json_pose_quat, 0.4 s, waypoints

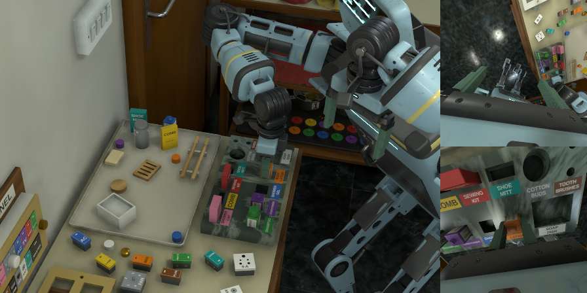R 340 -183 57, 0 0 -100, -68 -73 0, 29. L 399 159 434, 0 -1 -100, 22 -98 1, 110. Base. Camera 1148 894 1255, -40 -65 -64, -86 50 3
{"right": {"position": [0.340, -0.183, 0.057], "rotation": [0.001, 0.930, -0.367, 0.000], "gripper": 0.029}, "left": {"position": [0.399, 0.159, 0.434], "rotation": [0.003, 0.994, 0.108, 0.001], "gripper": 0.110}, "base": [0.000, 0.000, 0.000]}

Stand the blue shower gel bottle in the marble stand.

{"right": {"position": [0.340, -0.182, 0.058], "gripper": 0.039}}
